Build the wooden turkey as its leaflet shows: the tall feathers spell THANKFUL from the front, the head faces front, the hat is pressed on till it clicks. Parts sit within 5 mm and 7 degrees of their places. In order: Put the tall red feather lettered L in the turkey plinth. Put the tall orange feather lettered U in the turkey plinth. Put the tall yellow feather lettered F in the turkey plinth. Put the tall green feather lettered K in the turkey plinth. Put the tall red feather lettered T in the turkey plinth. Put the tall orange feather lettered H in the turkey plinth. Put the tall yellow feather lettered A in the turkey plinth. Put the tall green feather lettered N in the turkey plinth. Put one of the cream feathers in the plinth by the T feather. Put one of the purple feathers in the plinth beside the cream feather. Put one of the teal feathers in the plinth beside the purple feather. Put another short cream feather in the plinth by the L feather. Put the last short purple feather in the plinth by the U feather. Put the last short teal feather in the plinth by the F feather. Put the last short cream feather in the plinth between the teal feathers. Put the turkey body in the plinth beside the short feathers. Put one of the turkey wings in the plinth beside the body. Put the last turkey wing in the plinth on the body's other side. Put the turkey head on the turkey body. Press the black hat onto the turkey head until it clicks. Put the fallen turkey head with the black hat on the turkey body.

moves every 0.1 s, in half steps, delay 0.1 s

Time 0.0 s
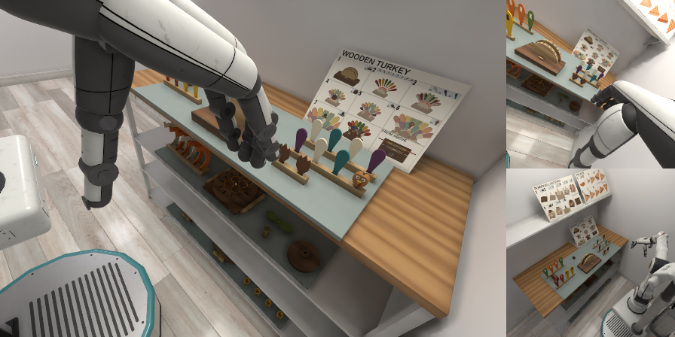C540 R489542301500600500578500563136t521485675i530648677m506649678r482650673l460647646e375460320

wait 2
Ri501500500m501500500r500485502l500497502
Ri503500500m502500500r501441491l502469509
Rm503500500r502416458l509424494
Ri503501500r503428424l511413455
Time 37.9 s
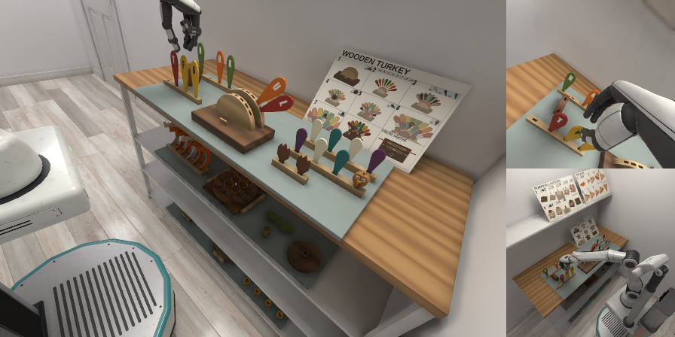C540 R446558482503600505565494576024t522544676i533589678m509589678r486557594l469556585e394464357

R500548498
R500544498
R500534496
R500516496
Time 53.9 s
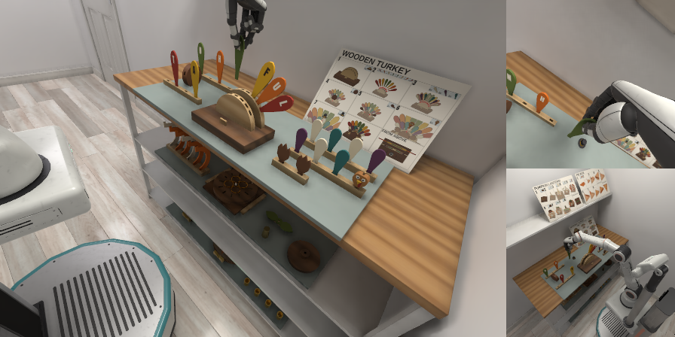C540 R499545474501600509565493576001t522556677i531578678m505578679r486557594l469556585e412469363

R532458408502500504500
R532460408500500504500
R532458408500500504500
R532460410500500506500
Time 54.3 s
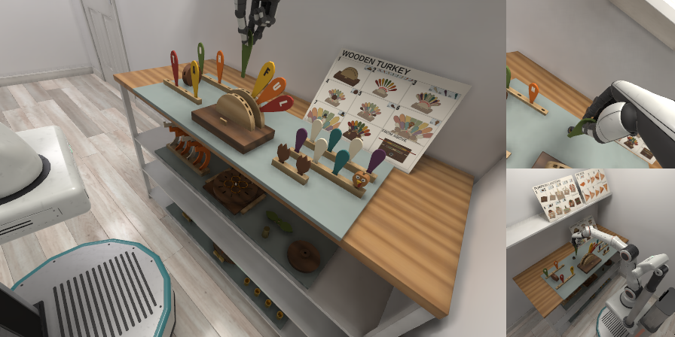C540 R506537454499599511565493575001t522556677i531578678m505578679r486557594l469556585e409466353

R532462412502500506500
R532466412
R526474418500500504500
R522486428500500504500
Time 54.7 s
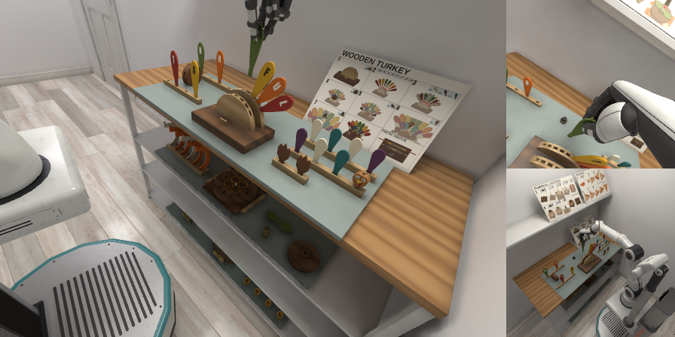C540 R511530438496599513565493575001t522556677i531578678m505578679r486557594l469556585e408464348

R514508452
R506522478
R500518494
hold
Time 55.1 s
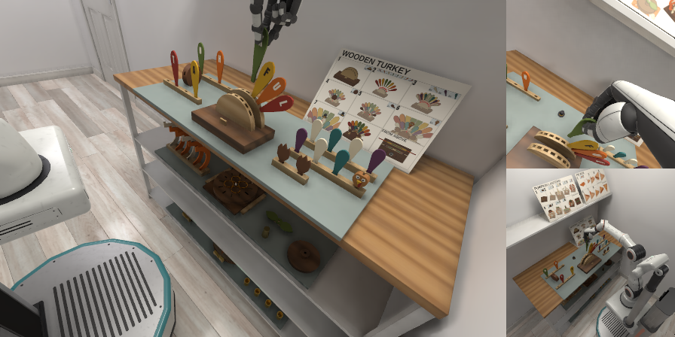C540 R514532430495599513565493575001t522556677i531578678m505578679r486557594l469556585e407464346

hold
hold
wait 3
R496498500
hold
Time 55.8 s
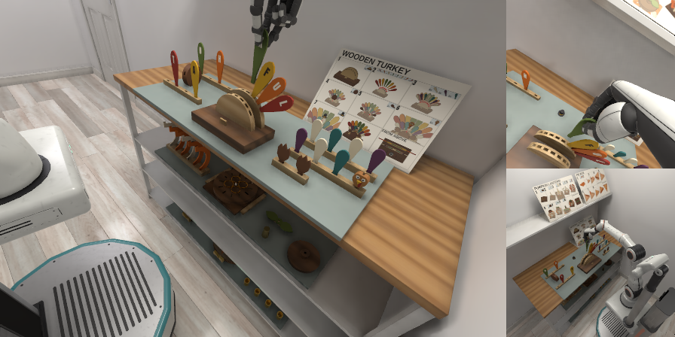C540 R514532430495599513566494575001t522556677i531578678m505578679r486557594l469556585e408464346

hold
hold
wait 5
R492510494
R486522492498498500500
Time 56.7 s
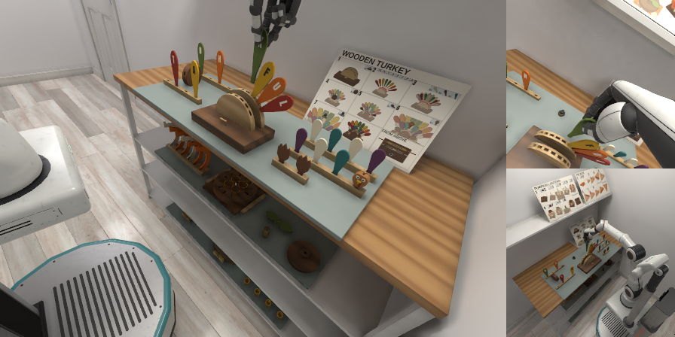C540 R514532430495599513565494575001t522556677i531578678m505578679r486557594l469556585e408464346

R486526492
R490522496500498500500
R492518498
R496516500
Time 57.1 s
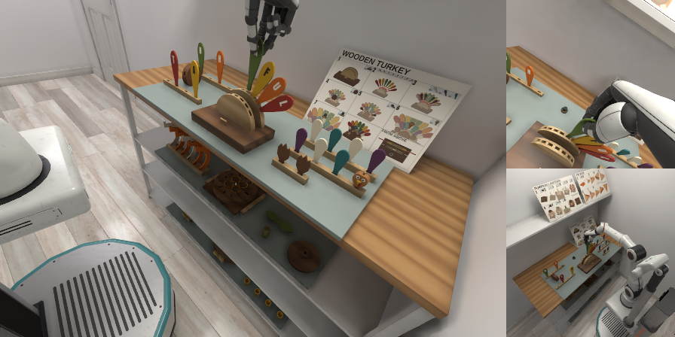C540 R511539429494599512564495576001t522556677i531578678m505578679r486557594l469556585e406463345

R496520500
R496522500
R496524502
R496522502500500500500
